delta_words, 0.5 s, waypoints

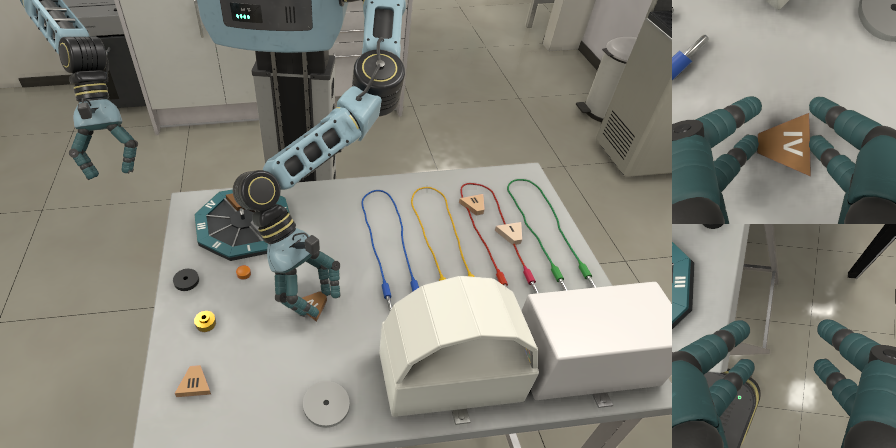R -460 676 825, 14 83 -55, -97 0 -23, 52, tips 19 -34 131, 19 34 131, -19 34 131, -19 -34 131. L -39 758 560, 45 79 -43, -69 0 -72, 36, tips 19 27 130, 19 -25 130, -19 -29 131, -19 29 131. Base. Camera 786, -1 71 70, 100 1 0

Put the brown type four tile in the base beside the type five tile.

R right 0 open 1t500500500i500501500m500500500r500500500 L right 1 up 19 open 5t500502501i500496501m500500501r500499500 B500500500
